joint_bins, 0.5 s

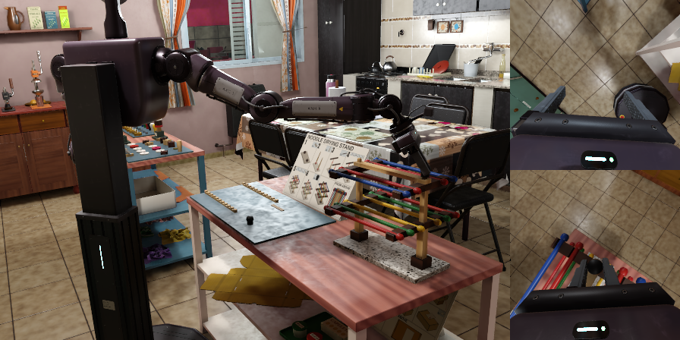R joints 2 60 83 33 -3 -63 9, 107 -961 322, -1 -50 -86, -100 1 0, 27. L joints -2 -2 39 104 -4 -92 -35, 386 461 181, 13 9 -99, 0 -100 -9, 110. Torso joints 858. Base. Camera -1305 -993 725, 89 35 -27, 35 -93 -5

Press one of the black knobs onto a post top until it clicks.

127 127 127 125 128 134 127 0 128 128 128 128 128 128 128 255 128 128 128 128
